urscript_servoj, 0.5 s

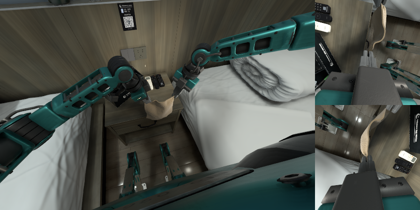R joints 101 54 -124 112 -84 50 105, 415 -195 198, 5 29 -96, 81 55 21, 3. L joints 53 15 -67 101 56 -87 -16, 413 -52 203, 10 -33 -94, -99 -3 -10, 3. Torso joints 30. Camera 110 -19 593, 55 -15 -82, -26 -96 0
servoj([1.7648, 0.9489, -2.1590, 1.9471, -1.4674, 0.8667, 1.8382]) # right
rq_move(246) # right
servoj([0.9315, 0.2551, -1.1615, 1.7573, 0.9730, -1.5100, -0.2709]) # left
rq_move(247) # left
set_torso([0.030])

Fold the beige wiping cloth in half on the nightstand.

servoj([1.7249, 0.8824, -2.1654, 1.9294, -1.5748, 0.8782, 2.5473]) # right
rq_move(241) # right
servoj([0.9252, 0.2824, -1.1820, 1.7334, 0.9729, -1.5159, -0.3142]) # left
rq_move(255) # left
